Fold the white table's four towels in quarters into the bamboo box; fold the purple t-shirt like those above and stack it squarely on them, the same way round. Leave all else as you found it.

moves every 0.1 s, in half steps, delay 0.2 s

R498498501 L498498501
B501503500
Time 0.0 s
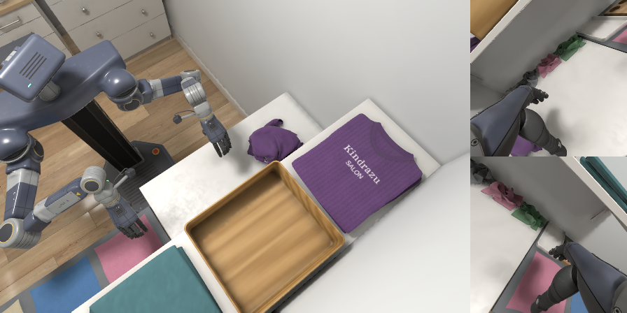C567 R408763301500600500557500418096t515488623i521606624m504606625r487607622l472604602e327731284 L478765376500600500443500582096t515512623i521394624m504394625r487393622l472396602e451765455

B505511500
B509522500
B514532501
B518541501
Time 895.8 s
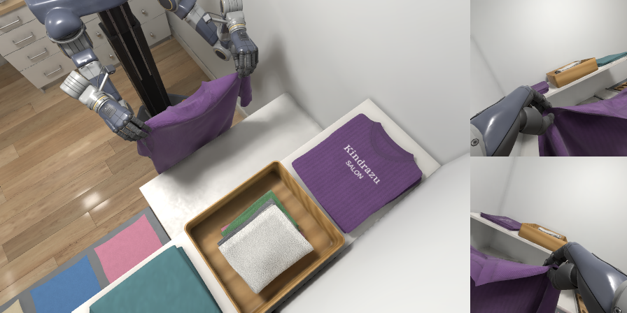C567 R430703358557580483553448434000t513556617i523558626m503560627r487551622l472552609e385750403 L507703412496580440456552573000t517453621i521441626m504445624r488448622l472446610e493750486

B512500500
hold
hold
hold
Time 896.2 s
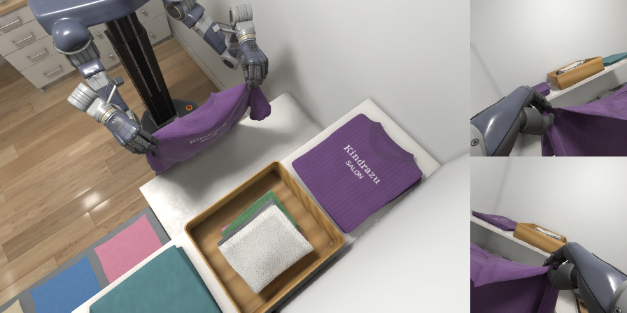C567 R436703349557580483553447434000t513556617i523558626m503560627r487551622l472552609e392750393 L514703403496580440457553573000t517453621i521441626m504445624r488448622l472446610e500749477

hold
hold
hold
hold
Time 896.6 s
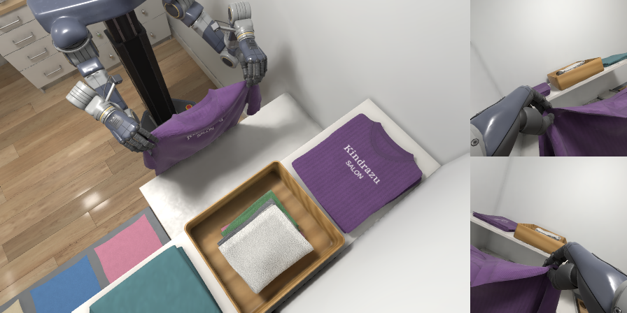C567 R435703351557580482553447434000t513556617i523558626m503560627r487551622l472552609e391750394 L513703404496580440457553573000t517453621i521441626m504445624r488448622l472446610e499749477

hold
hold
hold
hold
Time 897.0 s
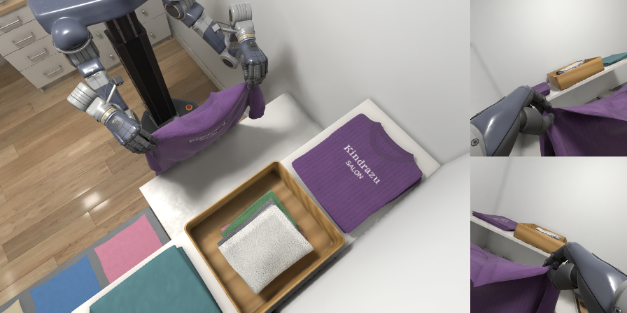C567 R435703350557580482553447434000t513556617i523558626m503560627r487551622l472552609e392750394 L513703404496580440457553573000t517453621i521441626m504445624r488448622l472446610e499750477

hold
hold
hold
hold
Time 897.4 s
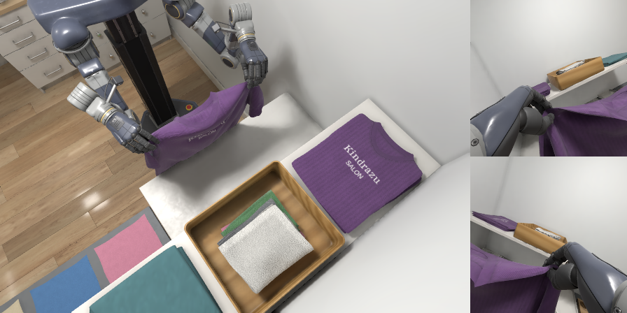C567 R435703350557580483553447434000t513556617i523558626m503560627r487551622l472552609e392750394 L513703404496580440457553573000t517453621i521441626m504445624r488448622l472446610e499750477

R500500498 L500500498
R504502493 L504502493
R510504486 L508506485
R513508481 L513508481
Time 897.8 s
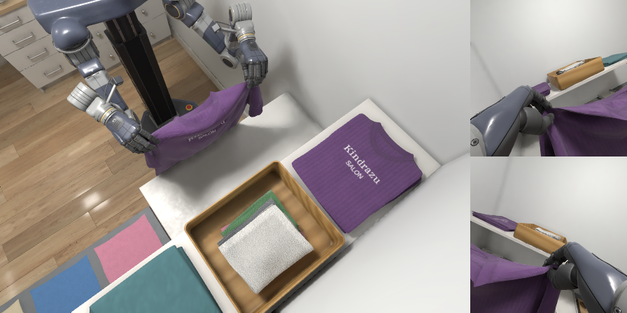C567 R436703350558580482553447434000t513556617i523558626m503560627r487551622l472552609e392750394 L513703403496580440457553573000t517453621i521441626m504445624r488448622l472446610e499750477

R516510475 L516510475
R520512470 L519512472
R522512470 L520512470
R520512470 L520512470
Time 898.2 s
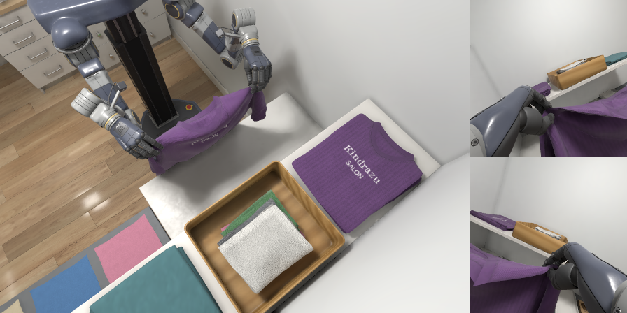C567 R439705344557580483553447434000t513556617i523558626m503560627r487551622l472552609e392751394 L517705398496580440457553573000t517453621i521441626m504445624r488448622l472446610e498750476

R520514470 L521512472
R520514470 L521512472
R520512470 L519512472
R520512470 L519514472
